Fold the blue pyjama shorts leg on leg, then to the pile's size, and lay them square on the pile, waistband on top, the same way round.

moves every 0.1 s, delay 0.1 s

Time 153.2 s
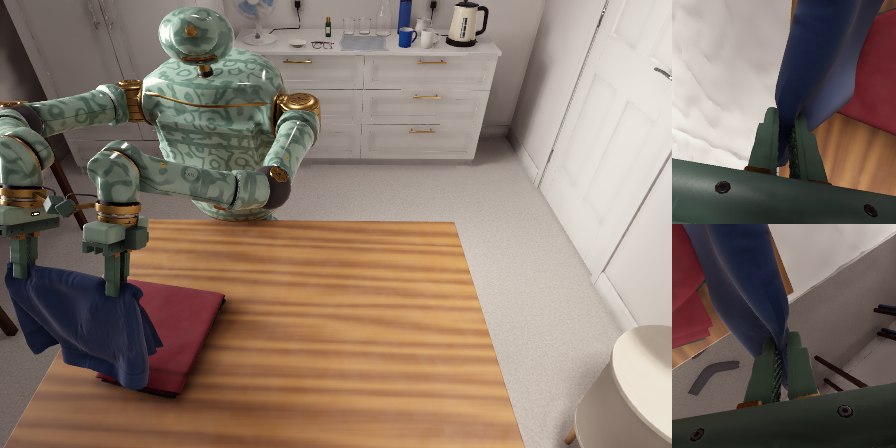C541 R359644381490587451483450415008e323611465 L406644372491587451516550585010e465630434

hold
hold
hold
hold
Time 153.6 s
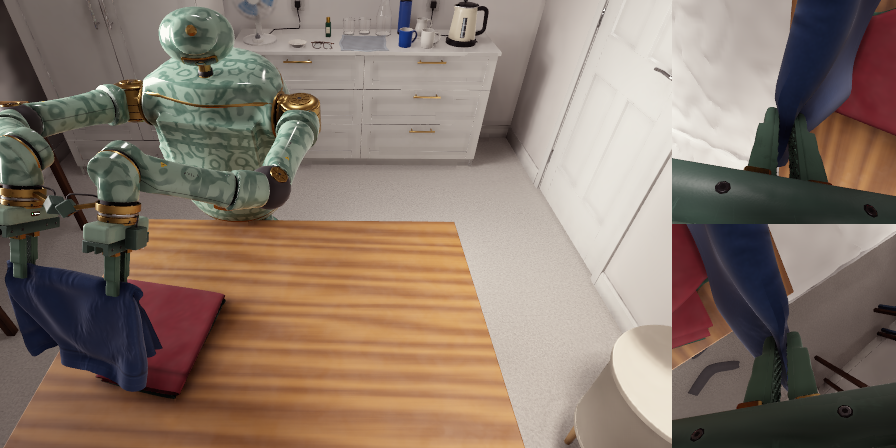C541 R359644381490587451483450415008e323611465 L406644372491587451516550585010e465630434

hold
hold
hold
hold
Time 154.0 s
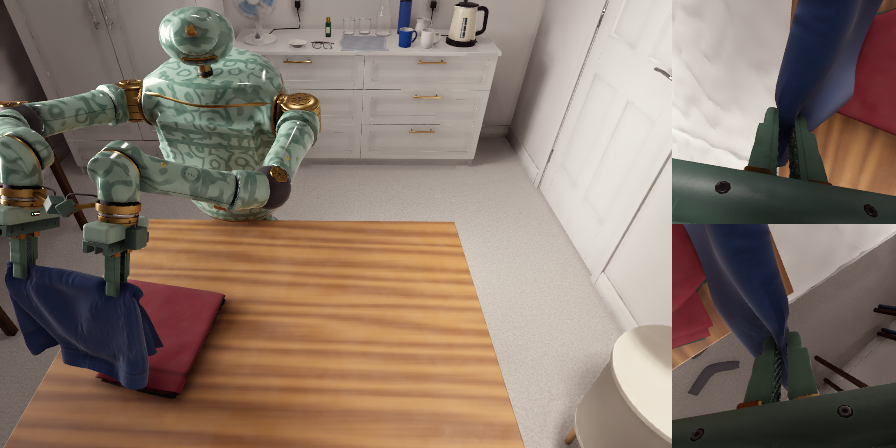C541 R359644381490587451483450415008e323611465 L406644372491587451516550585010e465630434

hold
hold
hold
hold
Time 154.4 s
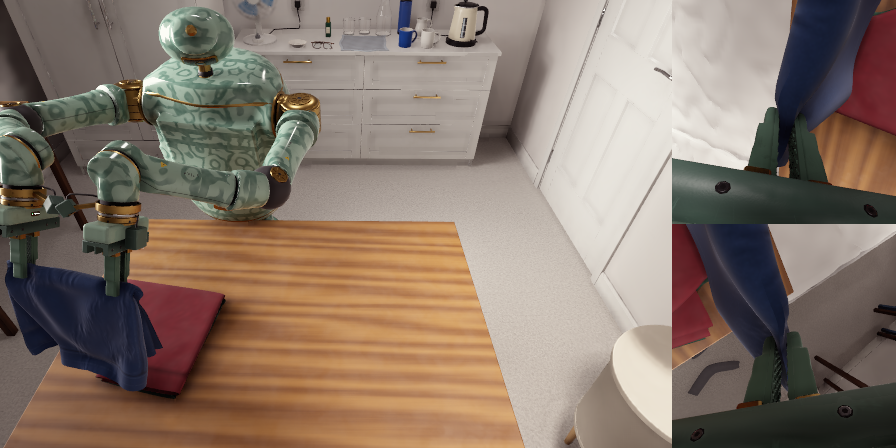C541 R359644381490587451483450415008e323611465 L406644372491587451516550585010e465630434

hold
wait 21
R502499497499499500500 L501499498499500500500
R504499493 L503499495
R506499491498499500500 L504500492498499501500
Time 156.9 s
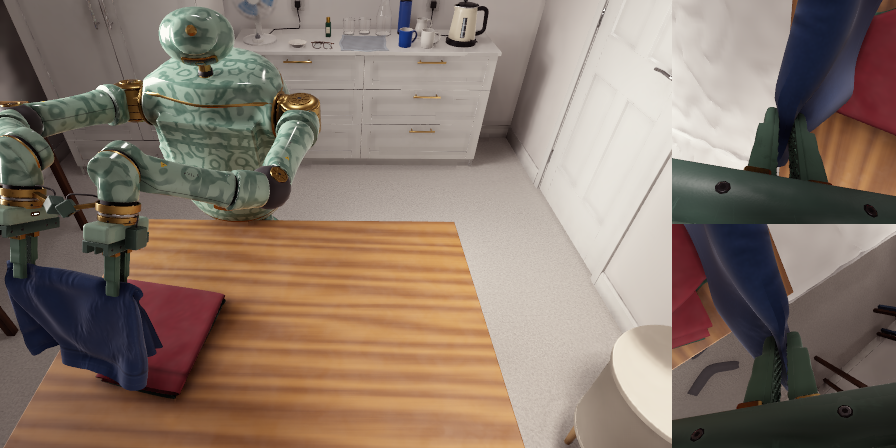C541 R360644380490586451484450415008e325611465 L406644371491586451516550585010e465630434

R506498491497498500500 L505499491
R504499491 L504500492498499501500
R503500490498499500500 L504500492497499501500
R504501489497499501500 L504501490497499500500
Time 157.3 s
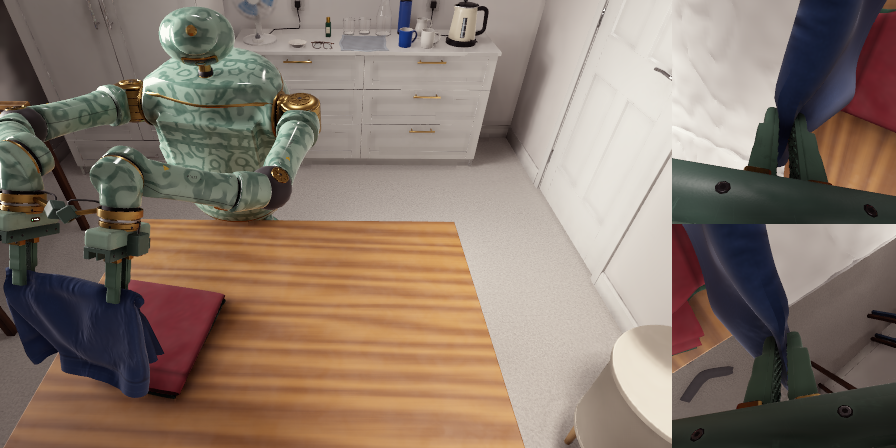C541 R362644375491585449485448416008e328612463 L408644367491585448515553584010e466630434

R503501488497499501500 L503502489497500500500
R502503488497500500500 L501503489497500501500
R501504488497500500500 L501505489497499501500
R499506488496499501500 L499507489497499501500
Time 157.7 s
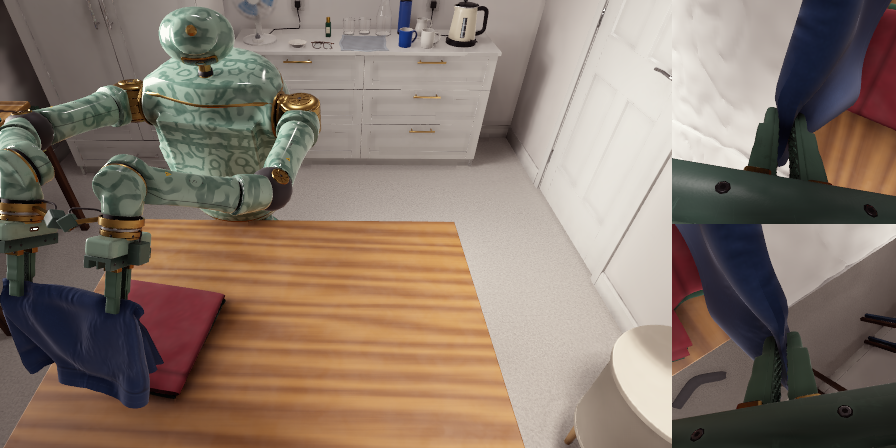C541 R363646370491583445486445418008e332614461 L409646362490583445514556582010e466631434

R499508488496499501500 L498508489497500501500
R498510490497500500500 L497510490497500501500
R498511493497500500500 L498512493497500500500
R499513497497500501500 L499513497497500500500
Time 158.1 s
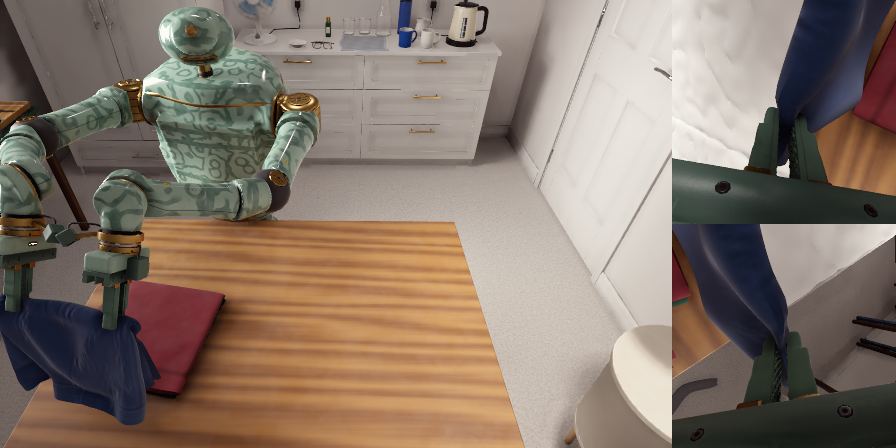C541 R362650365491581442486441420008e333618460 L409651357490581442513559580010e465633434

R500515501 L500514501
R501515506498500500500 L501515506498500501500
R501516510 L503515510
R502514513 L503514513
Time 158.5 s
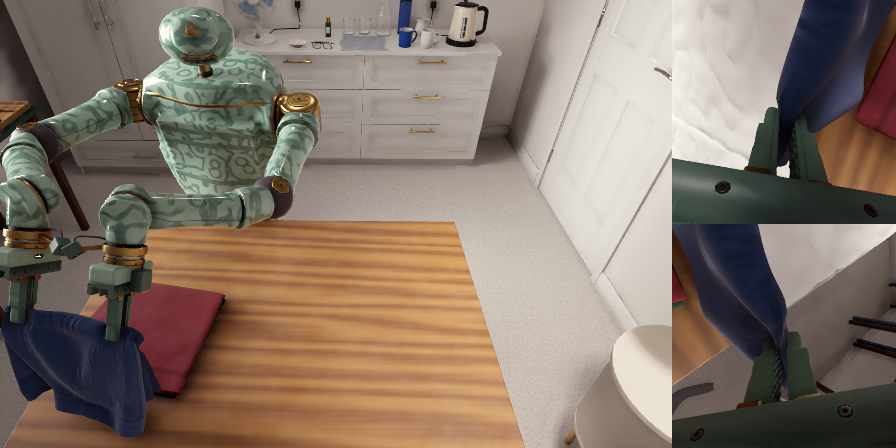C541 R362658366490579439487438422008e329622461 L409658358490579439513562578010e468639434

R503513514 L503512514
R503512516 L504511515499500500500
R503510516499500501500e488501506 L504510516
R503509517 L504509517
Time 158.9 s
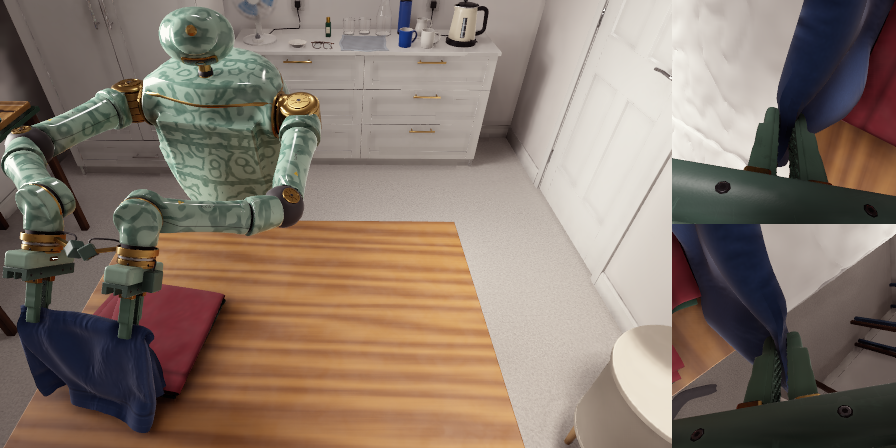C541 R363663372490578439487438423008e324624463 L410663364489578438513563577010e474645435

R504508517499500500500 L503508517
R503509517 L504508516499500500500
R503508517 L503508517
R503509517 L504508517
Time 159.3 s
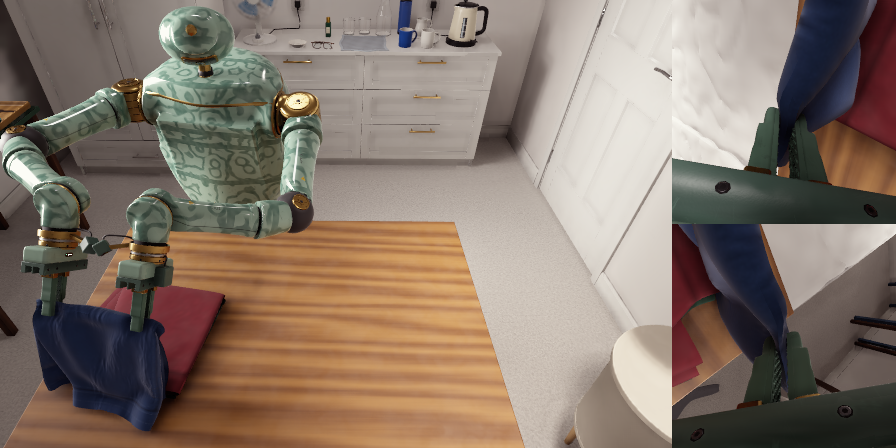C541 R364667379490577438487437424008e319625466 L411667371489577438513563576010e479650436

R503509517499500500500 L503509517499500500500
R503509517 L504509516
R503509516 L503509516
R503509515499500501500 L503509515
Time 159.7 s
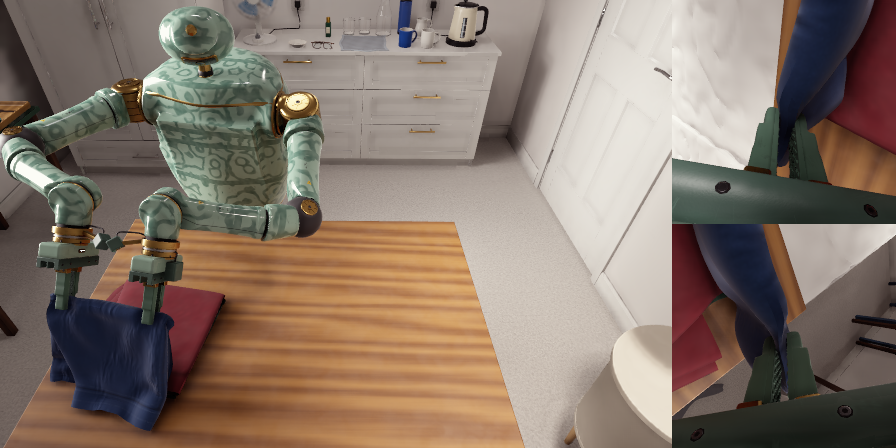C541 R366671385490577437487436424008e316626467 L412671377489577437513564575010e482653438

R503510515 L504510515499499500500
R503510516 L504510515
R503510515 L503509515
R503510514499500500500 L503510514
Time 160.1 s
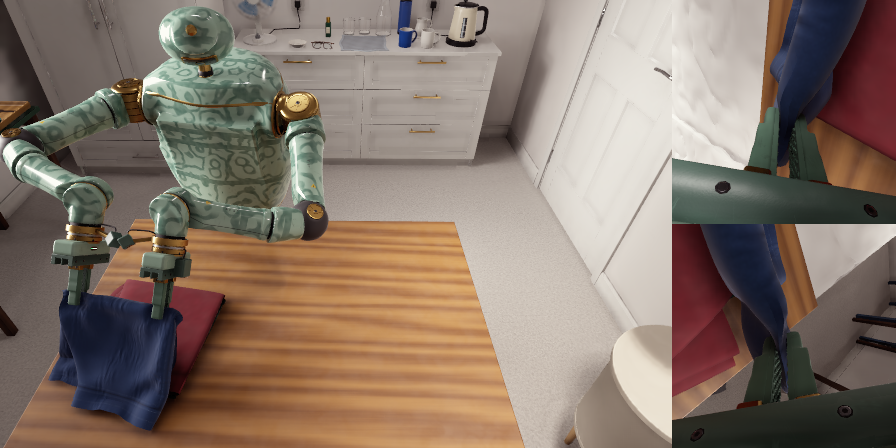C541 R367676392489576436487435425008e313629469 L414676384489576436512565575010e486658440

R503510514 L503510514499500500500
R503509514 L503509514
R502509514 L503508514
R502509513 L503509513
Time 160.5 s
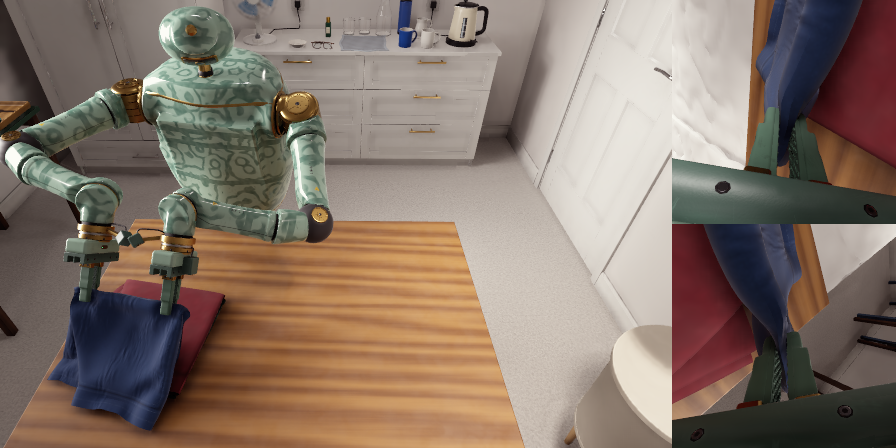C541 R368681398489576435487434426008e312631471 L415681390489575435512566574010e488661442

R503509512499500500500 L502509512
R503508512 L502509512
R502509512e498502501 L502508512499500500500
R502508511 L503507511
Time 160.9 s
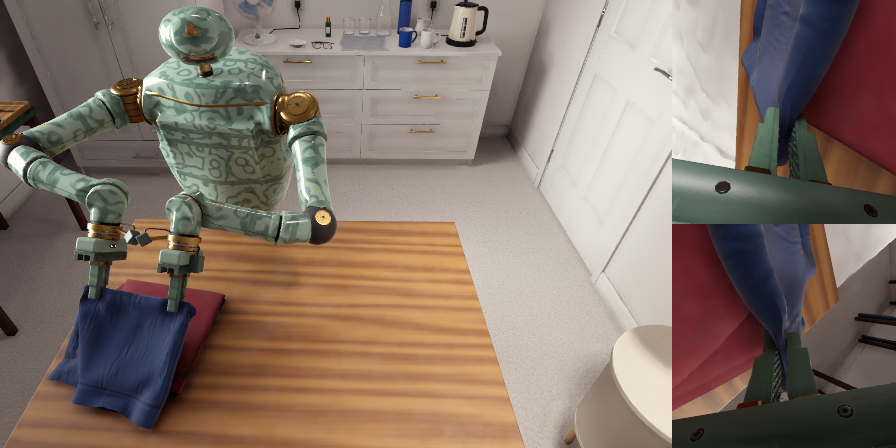C541 R369684402489575435487434426008e311633471 L415684395489575435512566574010e490663443

R502507511 L503507511
R502507511 L502507511e505502503
R502507510499500501500 L502507510
R502506509 L502506509
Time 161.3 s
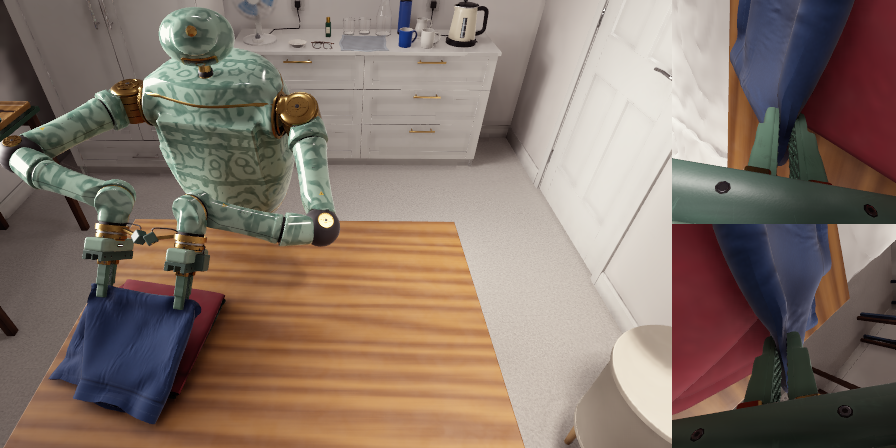C541 R370688407489575435487434426008e310635472 L416688400489575434512567573010e492666445

R502506508 L502506509
R501503505
hold
hold
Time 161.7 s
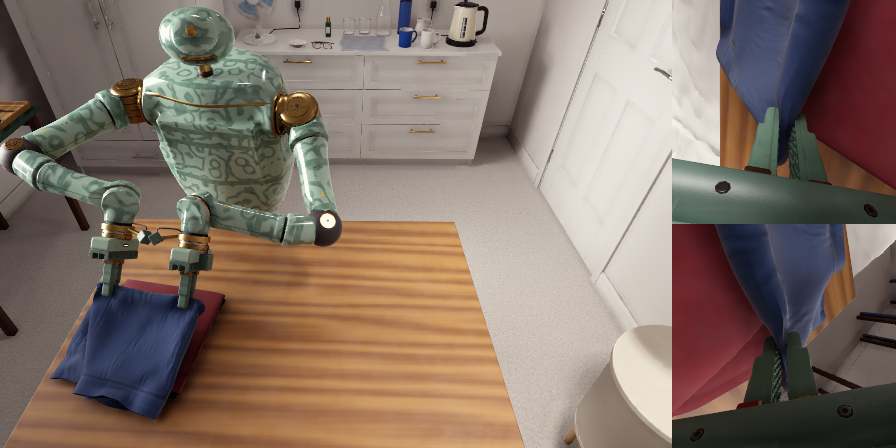C541 R370690410488574434488433427008e310636472 L417691402489575434513566574010e493667446

L500499501
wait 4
R501501503499499500500 L501501503499500501500
R502503505 L502503505
R502504507499500500500 L502504506499500500500
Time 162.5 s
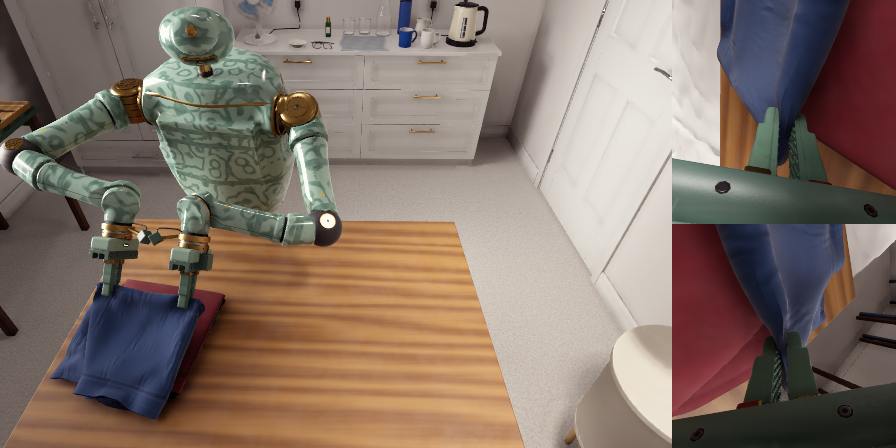C541 R370691410489574434488433427008e310637472 L417691403489574434512567573010e493668447

R502504507498500500500 L502504507498500500500
R502506508 L502505508
R503506509499500500500 L503506509499500500500
R503506509498500501500 L503507509498500500500
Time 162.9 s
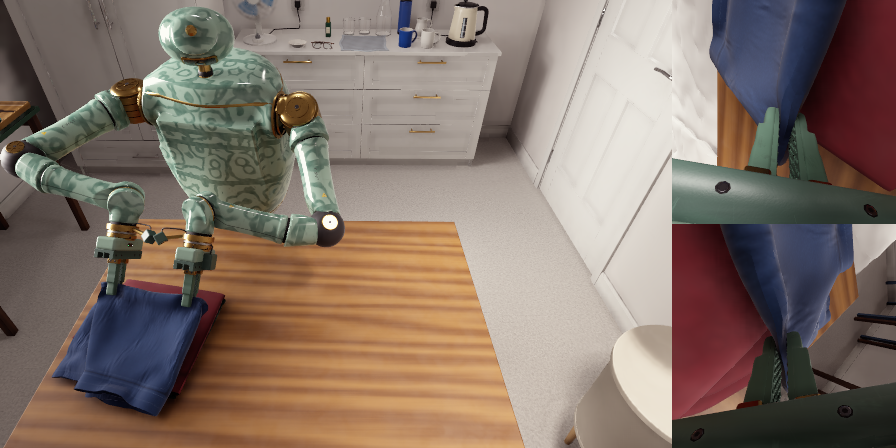C541 R371694413489573432488431428008e310639473 L418693405488573432512569572010e495670448

R503507509498500501500 L503507509
R503507509498500500500 L503506509498500501500
R503506510498500500500 L503506510
R503506510498500500500 L503507510498499500500
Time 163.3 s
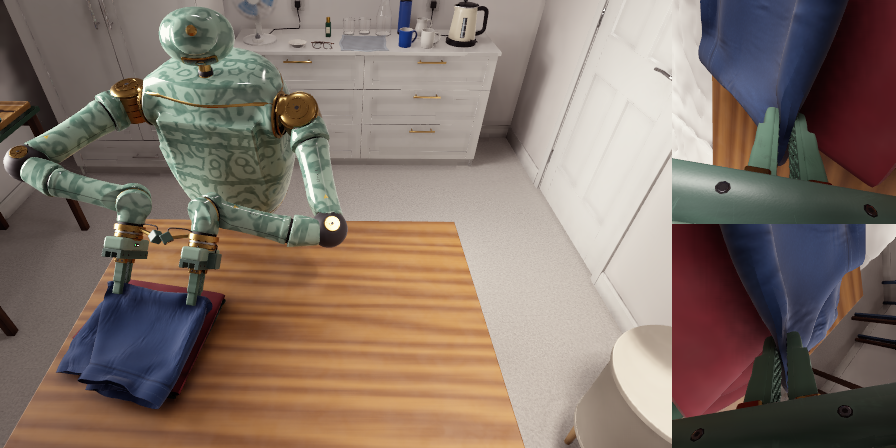C541 R372697417489571430488429430008e310642473 L419697409488571430512571570010e497672451

R502507509498500500500 L502506509498499500500
R502506509498500501500 L502506510498500500500
R502505509498500501500 L503506510
R503505509 L503505508498500501500
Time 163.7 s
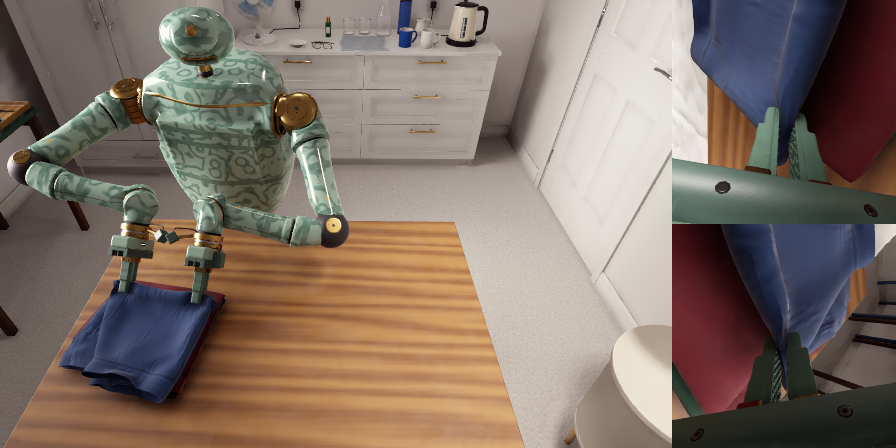C541 R373700421488569428489427432008e311646474 L420700413488569428512573568010e498675453

R502505508499500500500 L502504507
R501504506498500500500 L502504507499500500500
R501503506 L501503506499500500500
hold
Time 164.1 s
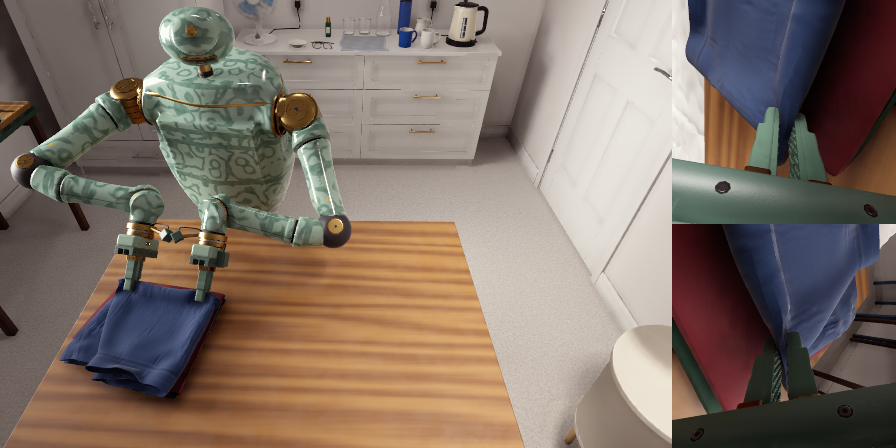C541 R374702423488567427488426434008e311648474 L421702416488567427511574567010e499676454

hold
hold
hold
R501500503 L501500503
R501500504 L502500505
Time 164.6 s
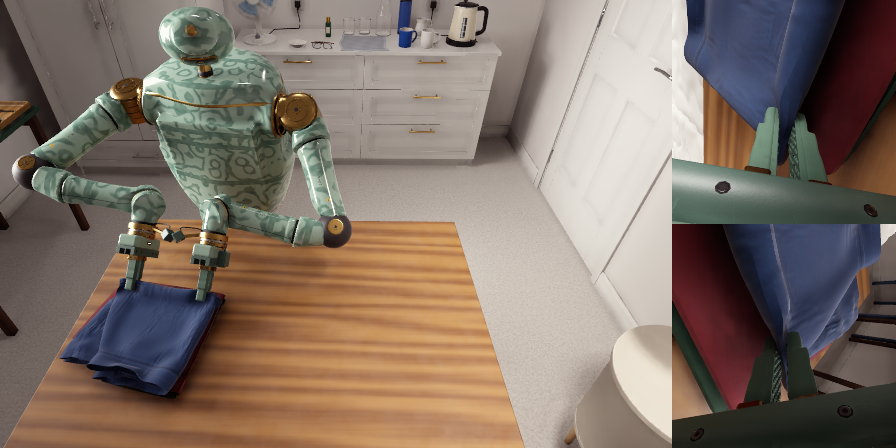C541 R374702424488567427489426434008e311648475 L421702416488567427511574566010e499676455

R501500506 L502500506
R501499506 L501499506
R501500506 L501499506
R501500505e501499499 L501500505
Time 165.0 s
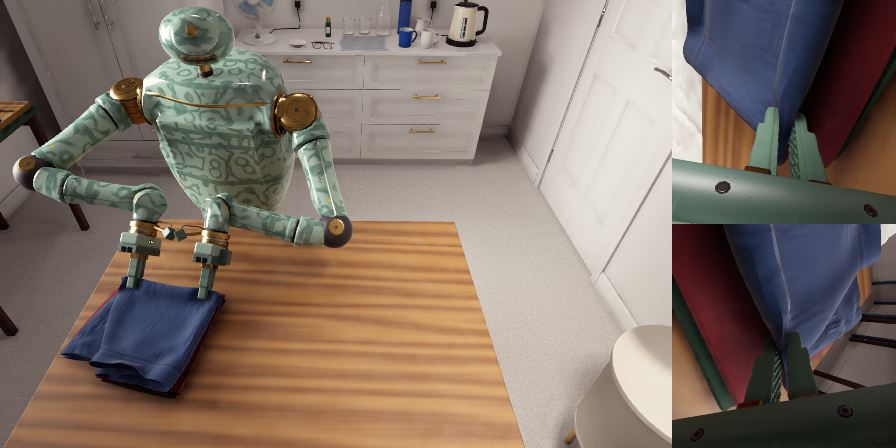C541 R375702426488567427489426434008e311649475 L421702418488567427511574566010e499677456

L501500503
hold
hold
R500499501
R500499501500500501514 L500499501500500500512
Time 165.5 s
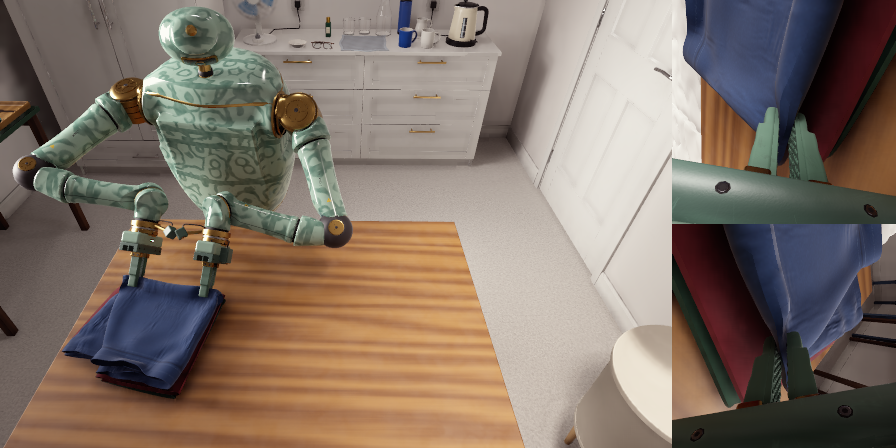C541 R375702427488567427488426434008e311649475 L421703420488567427511574566010e499678456

R500499500 L500499500
R500497499500500500526 L500497498500500500513
R500496498 L500496497
R499495497500500500508 L499495497499500500508
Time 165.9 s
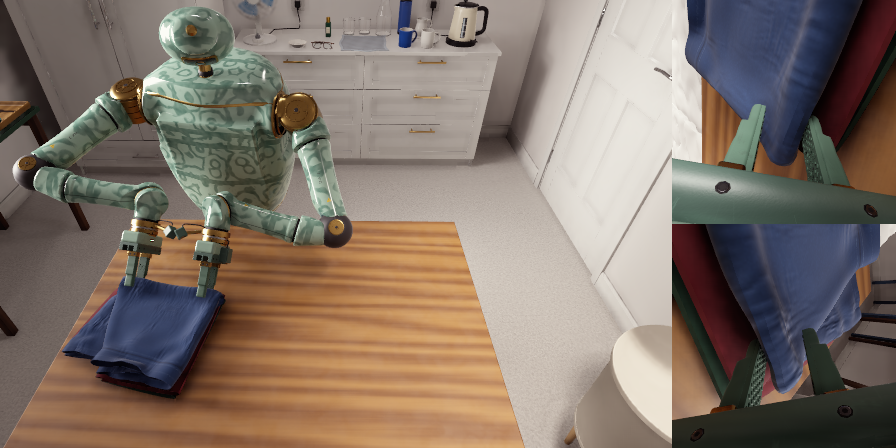C541 R375702427488567427489426434034e311648474 L421702419488567427511574566034e499677456

R500494499 L500494499
R500491503 L501491503500500500500
R501489507 L502489508e498499499
R502487511 L502487511
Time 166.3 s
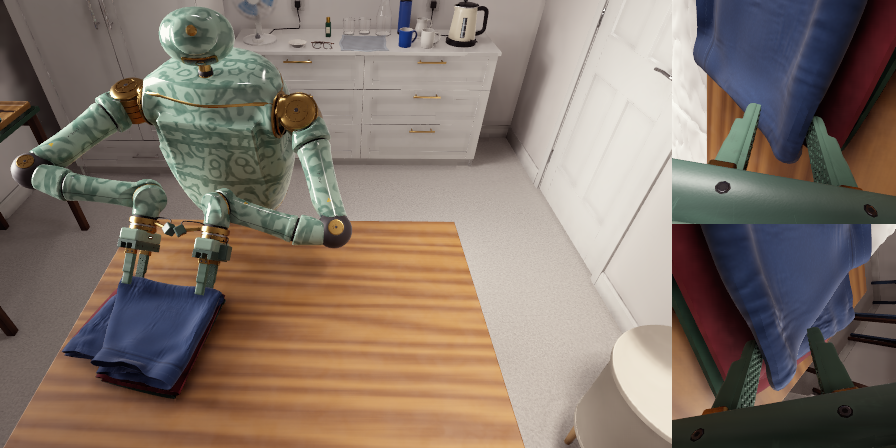C541 R375698428488567427489426434042e311647474 L422698420488567427511574566042e499677456

R502486514 L502486513
R503486514500500500504 L503485514500500500504
R503485513 L503485513
R502484512500500500504 L502484512500500500503
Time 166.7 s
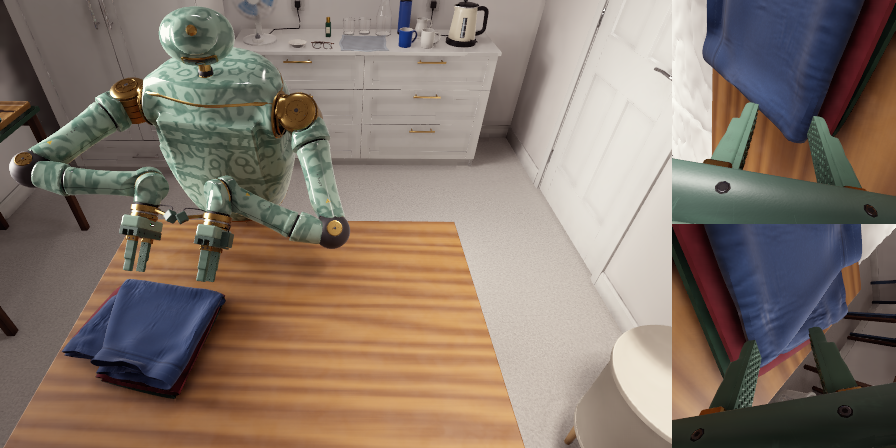C541 R376692433488567427489426434046e311645474 L423692426487567427511574566046e497680457

R500486511502500500500 L503486510502500499500
R498488510505500499503 L505488508505500498503
R497490509507501499500 L507490507508500498500e492503501
R498489509508501499503 L506490507508500499503e496493491
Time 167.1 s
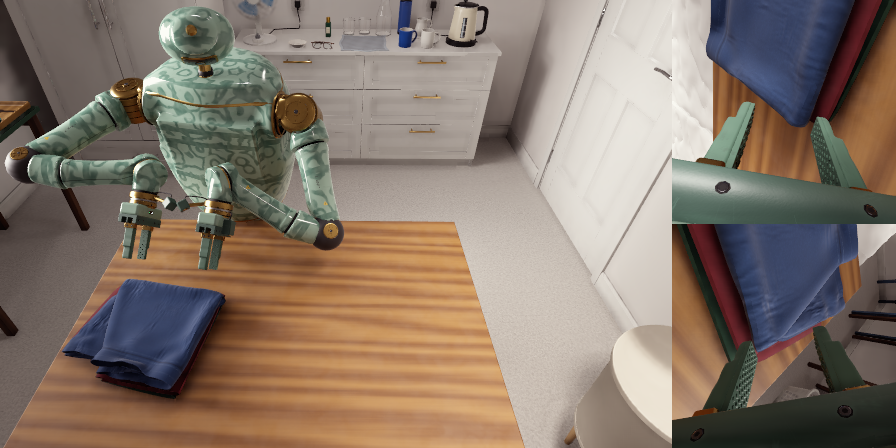C541 R375687438488572431488430429051e309641474 L424687430488572432512569571052e493683459

R498490509508501499500 L505489506507501499500e502479480
R497490509508500499503 L505490507508501498500e507467473
R497489510508500498500 L506490508509501498500
R497490511509501498500 L507490508509500498505
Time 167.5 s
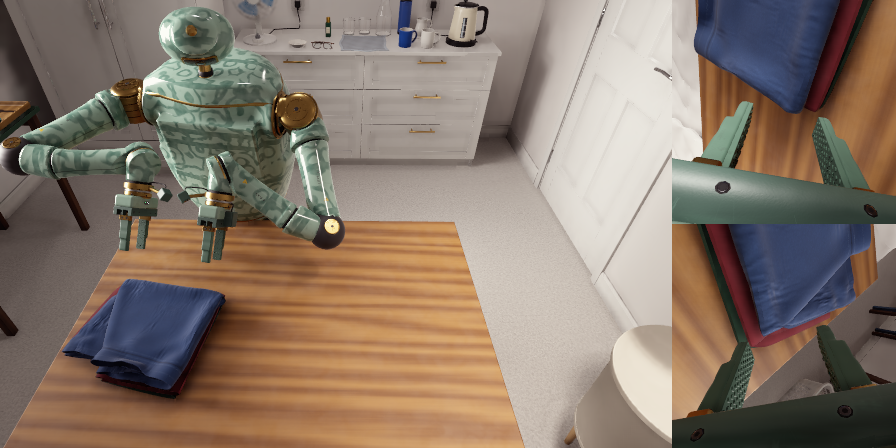C541 R374683441489579439486438422057e308637474 L426683432489579439514562577055e494675452

R497490510509501499500 L507490508509500498500
R497490509508500499500 L507490507509501498500
R498492507506500499500 L505492506506501498500
R499496504503500500503 L502496503503500499500
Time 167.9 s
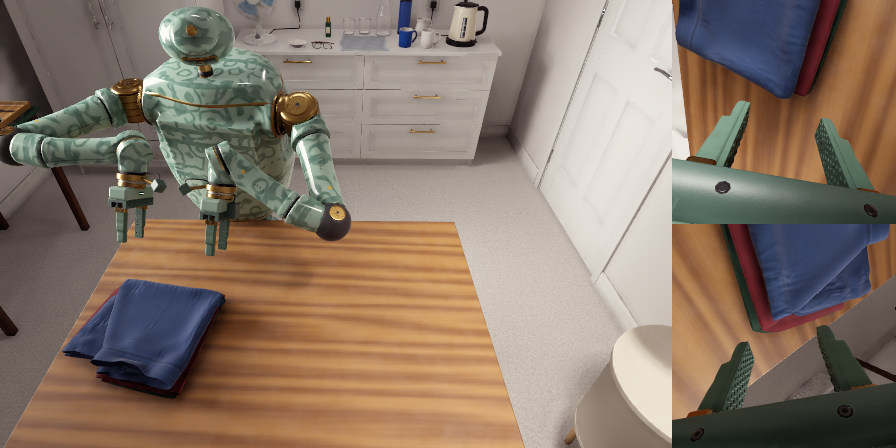C541 R373678445491586450484450415057e305629475 L429678435491586450516551585060e498659443

hold
hold
hold
hold
B498500500
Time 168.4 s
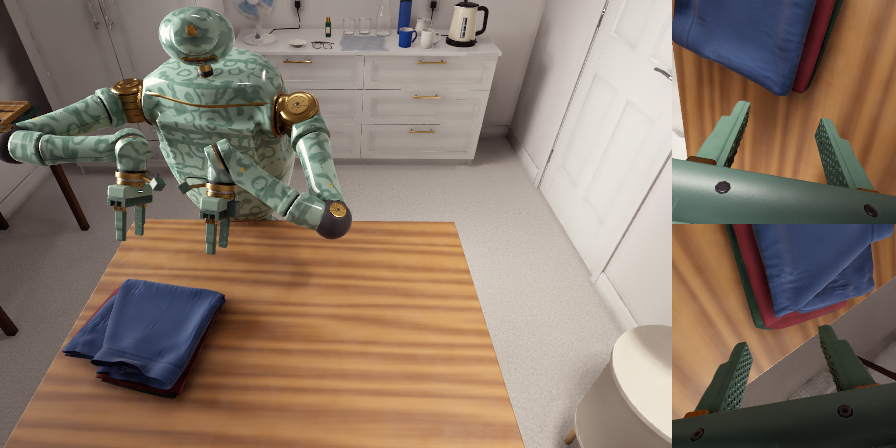C541 R373678446491587451485450415060e306629475 L429678435491587451516550585060e498658443

B489500500
B475500500
B460500500
R501497504 L501497504 B451500500
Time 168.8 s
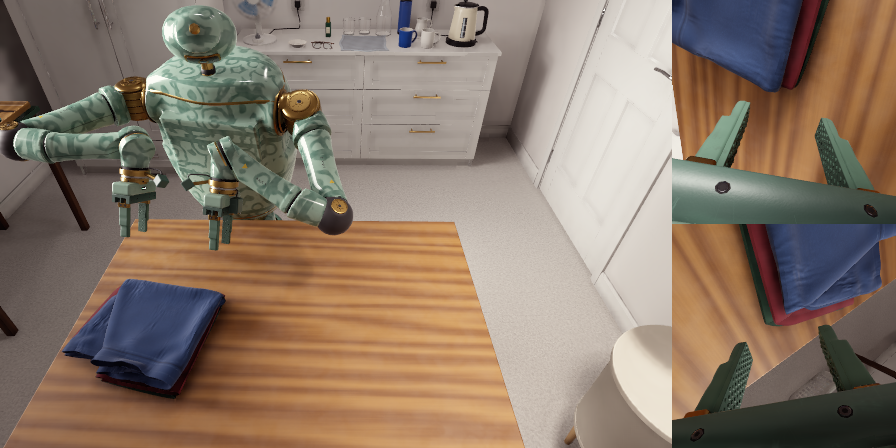C541 R375678455491587451485450415060e307629485 L431678444491587451516550585060e500658453

B449500499
B455500499
B467500500
B483500500
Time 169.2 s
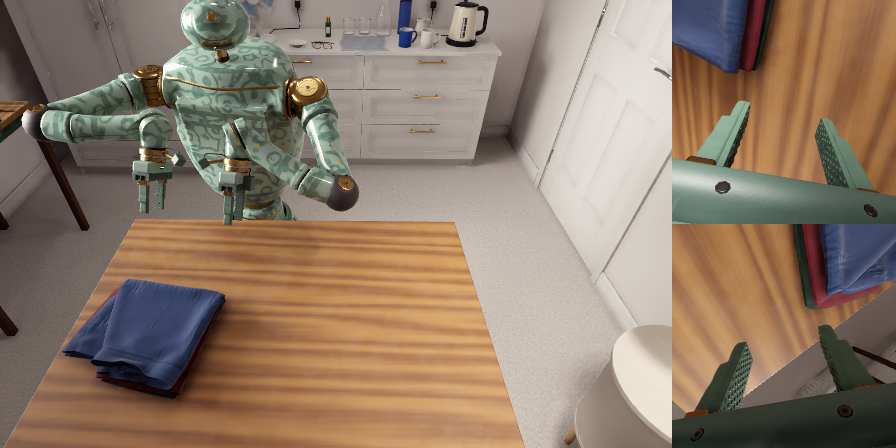C541 R378678475491586451485450415060e311629504 L435678464491586451516550585060e504658471

hold
hold
hold
hold
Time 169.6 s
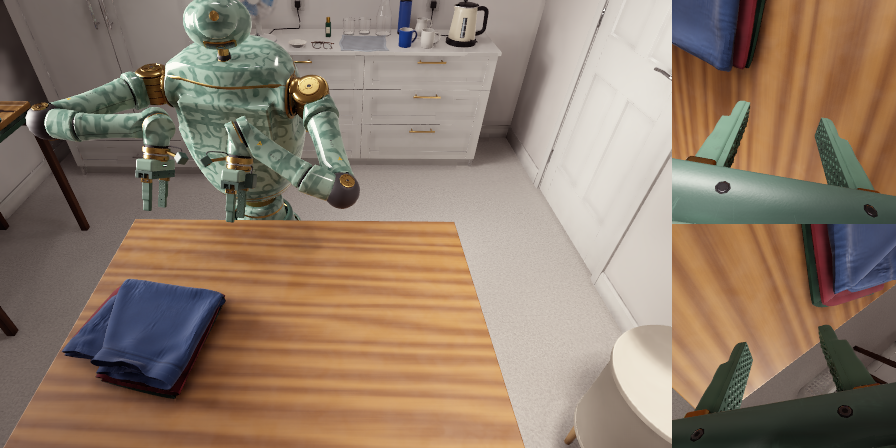C541 R378678475491587451484450415060e311629505 L435678464491587451516550585060e504658472

hold
hold
hold
hold
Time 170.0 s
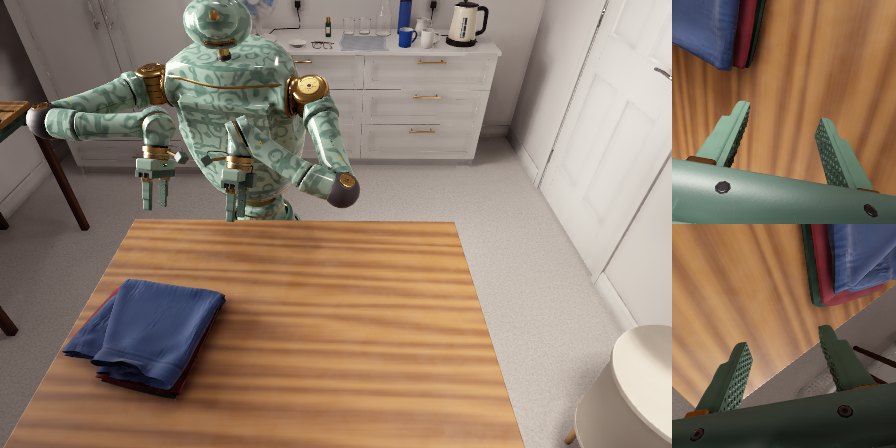C541 R378678475491587451484450415060e311629505 L435678465491587451516550585060e504658472

hold
hold
hold
hold
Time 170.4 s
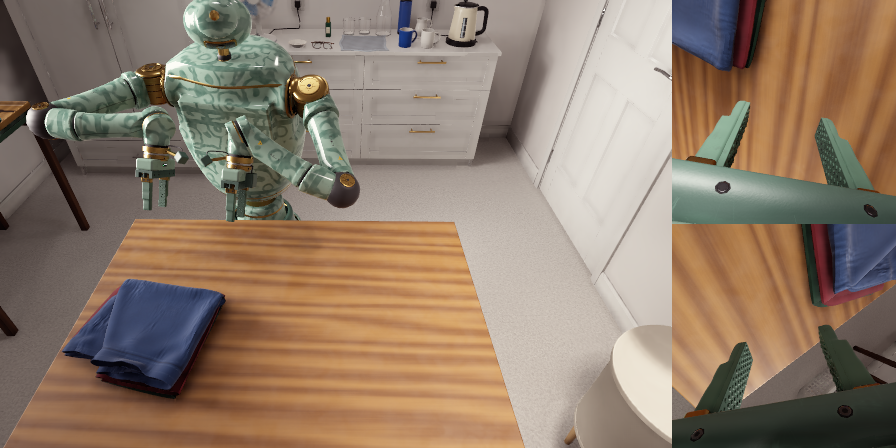C541 R378678475491587451484450415060e311629505 L435678465491587451516550585060e504658472

hold
hold
hold
hold
